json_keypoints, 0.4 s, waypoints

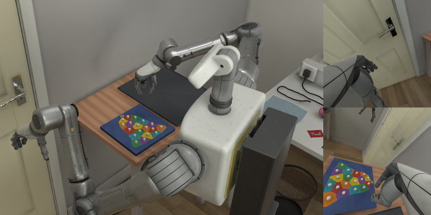R 543 -361 145, 0 0 -100, 69 72 0, 9, tips 16 32 134, 16 69 135, 7 47 80, -11 43 71. L 635 225 224, 0 0 -100, -100 0 0, 104, tips 9 10 133, 25 -112 135, 6 -113 135, -11 -113 131. Base. Camera -297 971 1341, 38 -68 -63, -86 -51 3
{"right": {"points": [543.8, -361.4, 264.9, 533.3, -371.6, 144.9, 553.5, -350.6, 144.9], "thumb": [15.6, 32.5, 134.0], "index": [16.5, 68.6, 135.2], "middle": [7.0, 47.1, 79.8], "ring": [-10.7, 43.4, 71.2]}, "left": {"points": [635.4, 224.9, 344.4, 573.3, 225.1, 224.6, 697.0, 225.1, 224.3], "thumb": [8.8, 9.9, 133.1], "index": [24.9, -112.5, 134.8], "middle": [6.5, -112.5, 135.3], "ring": [-11.4, -113.1, 131.3]}, "base": [0.0, 0.0, 0.000]}

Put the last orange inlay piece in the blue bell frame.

{"right": {"points": [545.0, -363.6, 264.9, 534.5, -374.2, 145.0, 554.9, -353.1, 144.9], "thumb": [15.0, 32.7, 134.0], "index": [15.7, 69.6, 135.4], "middle": [6.2, 47.2, 80.6], "ring": [-10.7, 43.4, 71.3]}, "left": {"points": [635.3, 225.3, 344.4, 573.1, 225.4, 224.5, 696.8, 225.4, 224.2]}}
